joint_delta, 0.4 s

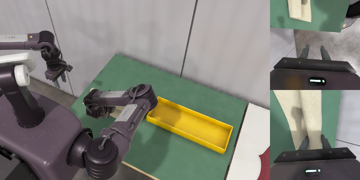R joints 83 1 -121 93 -62 -58 94, 510 27 37, 76 -1 -65, 65 0 76, 42. L joints 117 63 -121 118 -78 7 52, 416 287 162, 0 -1 -100, -100 0 0, 40. Torso joints 741. Base. Camera -167 -465 1162, 56 30 -77, 48 -88 0

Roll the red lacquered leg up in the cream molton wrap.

R471479475484495407530515 L500498500498500501500500 B500500500
